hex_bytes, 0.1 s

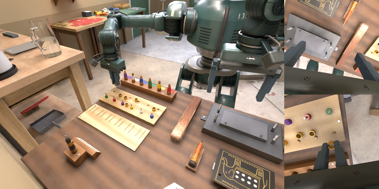R -144 392 610, 0 100 0, -83 0 56, 14. L 236 255 327, 0 100 0, -93 0 37, 110. Base. Camera 455, -3 61 79, 100 5 0

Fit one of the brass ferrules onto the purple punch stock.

73D81773C800800800FEE800800800800800800000800800800
